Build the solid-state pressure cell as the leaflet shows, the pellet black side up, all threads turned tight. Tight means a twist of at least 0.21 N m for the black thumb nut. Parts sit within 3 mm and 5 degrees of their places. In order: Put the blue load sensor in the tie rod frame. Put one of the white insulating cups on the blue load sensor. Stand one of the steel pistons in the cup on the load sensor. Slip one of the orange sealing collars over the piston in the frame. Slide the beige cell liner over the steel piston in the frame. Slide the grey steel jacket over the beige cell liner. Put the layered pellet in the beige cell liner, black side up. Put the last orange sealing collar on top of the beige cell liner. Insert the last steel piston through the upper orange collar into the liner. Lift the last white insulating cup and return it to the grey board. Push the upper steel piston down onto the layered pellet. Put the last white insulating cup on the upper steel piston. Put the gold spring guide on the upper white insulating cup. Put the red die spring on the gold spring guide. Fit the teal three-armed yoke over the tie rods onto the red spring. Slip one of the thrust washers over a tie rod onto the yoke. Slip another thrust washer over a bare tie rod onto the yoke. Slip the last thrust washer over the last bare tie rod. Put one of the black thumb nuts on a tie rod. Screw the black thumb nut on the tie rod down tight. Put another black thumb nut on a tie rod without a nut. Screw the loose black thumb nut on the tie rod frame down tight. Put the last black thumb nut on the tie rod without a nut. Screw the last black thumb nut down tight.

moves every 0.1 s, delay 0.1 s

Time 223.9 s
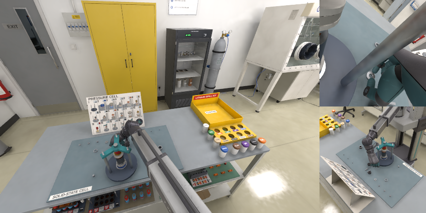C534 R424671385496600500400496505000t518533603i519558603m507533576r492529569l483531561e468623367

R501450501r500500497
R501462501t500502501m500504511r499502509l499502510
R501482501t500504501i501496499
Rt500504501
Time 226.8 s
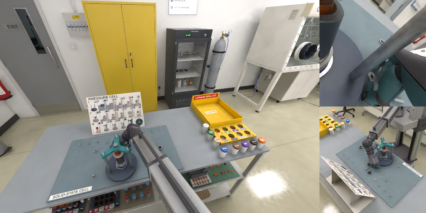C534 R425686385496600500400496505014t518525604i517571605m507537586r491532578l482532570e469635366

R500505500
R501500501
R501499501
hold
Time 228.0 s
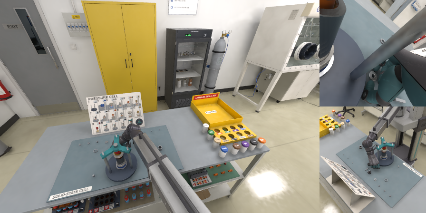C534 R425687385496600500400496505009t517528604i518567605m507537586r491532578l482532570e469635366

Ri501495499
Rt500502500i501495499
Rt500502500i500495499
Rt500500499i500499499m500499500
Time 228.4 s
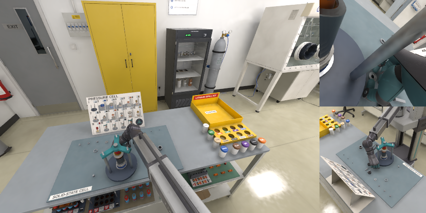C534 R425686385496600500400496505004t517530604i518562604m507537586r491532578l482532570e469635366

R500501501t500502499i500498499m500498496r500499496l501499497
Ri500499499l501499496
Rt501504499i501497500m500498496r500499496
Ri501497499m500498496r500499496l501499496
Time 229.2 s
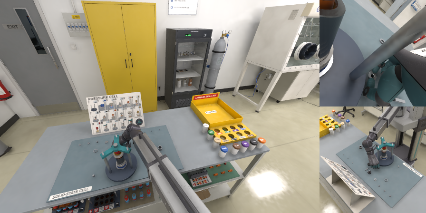C534 R425686385496600500400496505000t518532604i519562604m507533579r491530571l483531562e469635366

R501499501m500500497r500500496
R501491501
R501481500
R501467500
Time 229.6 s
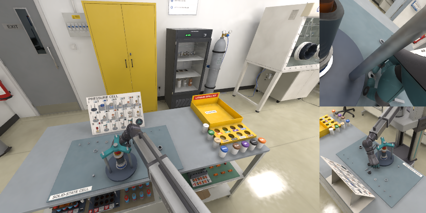C534 R425684385496600500400496505000t518532604i518562605m507533575r492529569l483531560e469632366

R501456500
R501451501
R501449501
R501448501
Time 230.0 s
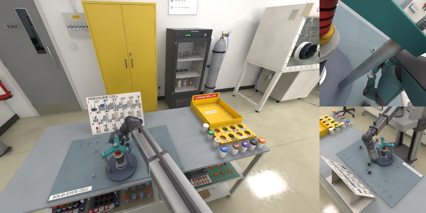C534 R425665385496600500400496505000t518532604i518562605m507533575r492529569l483531560e469615366

R501448500
R501450500
R501449501t499501499i501495497r500500498
R502453499500505500500
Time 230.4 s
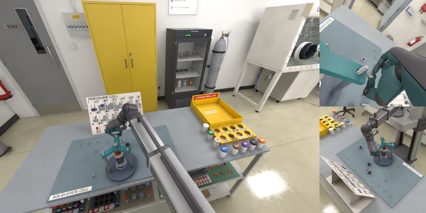C534 R425642384496600500400496505000t518532604i518562605m507533575r492529569l483531560e469595366

R505458496500510500500
R507472493500514501500
R507486492500516501500
R507496492500517500500
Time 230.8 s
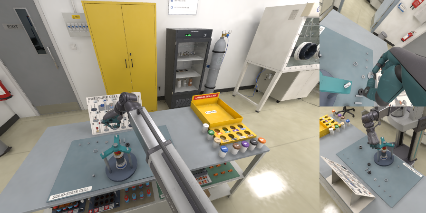C534 R427627382495600501402495521000t518532604i519561604m507533575r492529568l483531560e471585358

R507499493500517500500
R507500493500517500500
R508500492500518500500
R508501492500517500500
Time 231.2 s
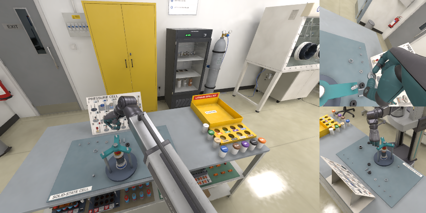C534 R430626379496600502411495546000t518532604i519561604m507533575r492529568l483531560e472585347

R507501492500517500500
R507503493500516500500
R507505493500515500500
R506508495500512500500
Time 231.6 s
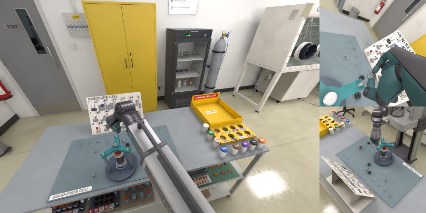C534 R432627375496600503426495567000t518532604i519561604m507533575r492529568l483531560e472587338

R504510497500508500500
R502508499
R501503500500501499500
R501500501
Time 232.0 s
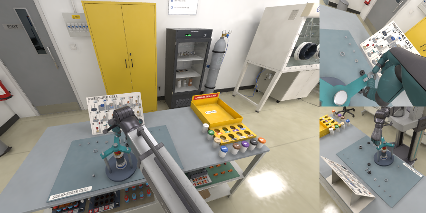C534 R434631373497600503433495574000t518532604i519561604m507533575r492529568l483531560e472589335

hold
hold
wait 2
R501502502
R501504502
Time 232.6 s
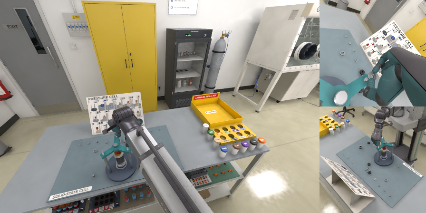C534 R434631373498600504433496574000t518532604i519561604m507533575r492529568l483531560e472590335

R501505502
R501505502
R501505502
R501505501
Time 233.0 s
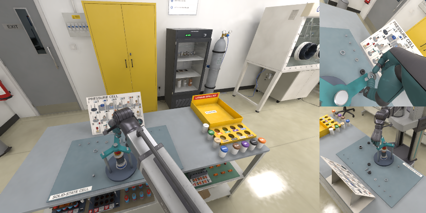C534 R434633374498600504433496574000t518532604i519561604m507533575r492529568l483531560e472591336

R501505501
R501505501
R501505501
R501505500
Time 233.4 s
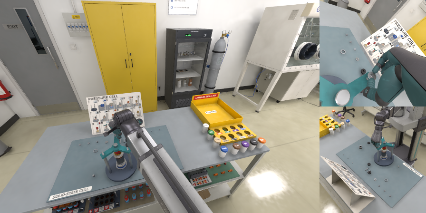C534 R433636374498600504433496574000t518532604i519561604m507533575r492529568l483531560e472593336

R501505500
R502505501
R501504501
R501504501
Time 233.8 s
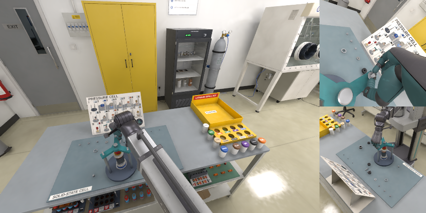C534 R434638374498600504433496574000t518532604i519561604m507533575r492529568l483531560e472595335

hold
R501499501
hold
R501500501
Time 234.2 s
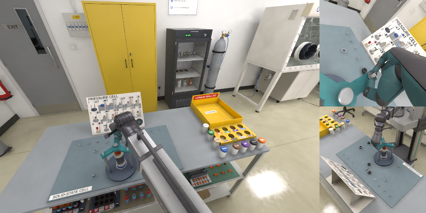C534 R433638374498600504433496574000t518532604i519561604m507533575r492529568l483531560e472595336

hold
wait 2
Rt499501500i500497499r500500499
R502499501t500501500i500499500r500500499
R502498501t500499500i500501500r499500500
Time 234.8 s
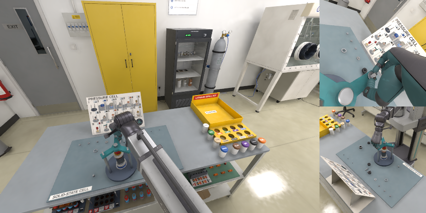C534 R434638374498600504433496574000t517532605i518562604m507533575r492529568l483531560e472595335

R501497501r499500500
R501489501t500498500i500502500r500500499
R501480501t500497500i499504501m500501503r500501503l500500502
R501477501t500498500m500502505r500500505
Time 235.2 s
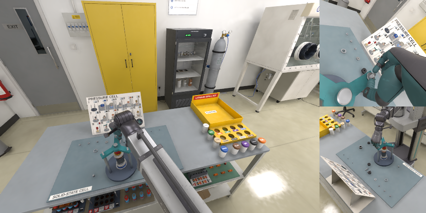C534 R434635374498600504433496574002t518531604i518563604m507533575r492529569l483531560e472591336

R501480501m500503506r500500505l500501508
R501488501m499502505r500500505
Rr500501503l500501504
Rm500501503r500501502l500501502
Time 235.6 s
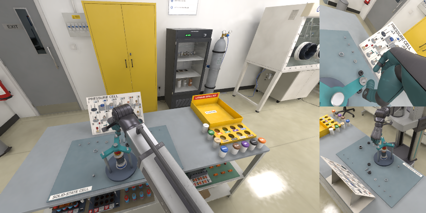C534 R434628374498600504433496574007t518529604i518566605m506536581r492530575l483531567e471587336

Rr500501502l500501502
Rm500501502
Rm500500502l500501502 B499502500
Rl500500502 B498505500
Rm500500502l500500502 B497510500
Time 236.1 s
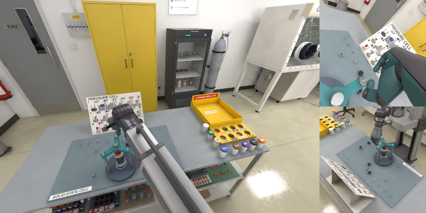C534 R433628374497600503433496574007t518529604i518566605m507536584r492531578l482532569e470587336

B496514500
Rm500500502 B494517500
B493521500
B492525500
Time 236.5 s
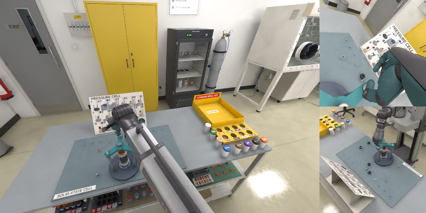C534 R429627374497600503432496573007t518529604i518566605m507536586r492531578l482532570e466586336

B490528500
B489531500
B488534500
B488537500
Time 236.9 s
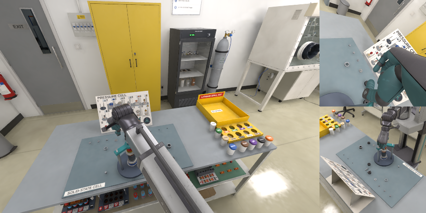C535 R432631372497600503431496573007t518529604i518566605m507536587r492531578l482532570e468590335

B487540500
B486543501
B484546501
B484547500
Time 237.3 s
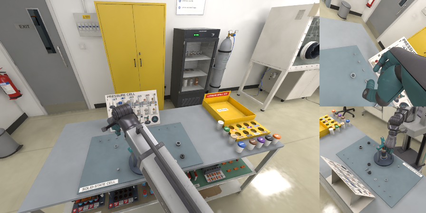C535 R432632369497600503431496573007t518529604i518566605m507536587r492531578l482532570e468591331

B484548500
B483550500
B482553500
R500500500 B482554500
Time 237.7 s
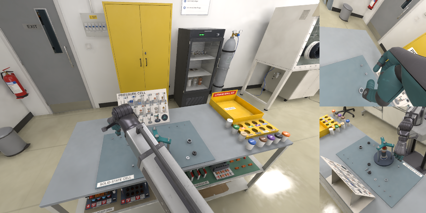C535 R430634373497600503430496572007t518529604i518566605m507536587r492531578l482532570e466593335

B482554500
B482554500
B482554500
B481555500
